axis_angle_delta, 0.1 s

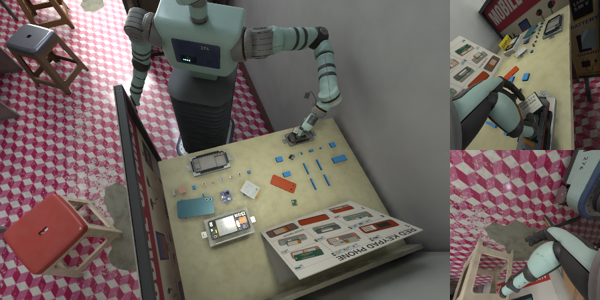R 184 -491 469, 81 -51 -27, 3 50 -87, 81, tips 13 -10 103, 18 89 104, 3 90 105. L 233 495 877, -4 -13 -99, -95 31 0, 18, tips 14 -19 91, 14 -60 91, 5 -37 54. Base. Camera 800 199 1759, -42 -2 -91, -17 98 6

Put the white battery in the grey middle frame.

right position: 0.0 0.0 0.0; rotation: 0.97 -0.17 0.20 0.1
left position: -0.1 0.4 0.1; rotation: 0.02 -0.03 1.00 9.0; gripper: 0.2; thumb: 0.0 -0.3 -0.1; index: 0.0 0.4 -0.1; middle: 0.0 0.0 0.0
base: 0.0 0.0 0.0
